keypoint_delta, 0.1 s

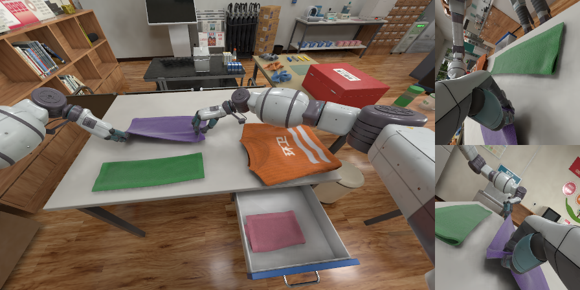R -89 502 531, -44 90 -4, -89 -44 -9, 0, tips 23 50 153, 29 69 155, 6 64 154. L -445 490 476, 24 87 44, -88 0 47, 0, tips 22 -47 154, 30 -62 155, 5 -60 154. Base. Head -6 49. Camera 1349, 0 75 66, 100 0 0

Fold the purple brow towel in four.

R500506486503501500503501500t502527488i500481492m501491496 L501506485501500498500500497t503472489i498518492m501508495 B500500500 E500500
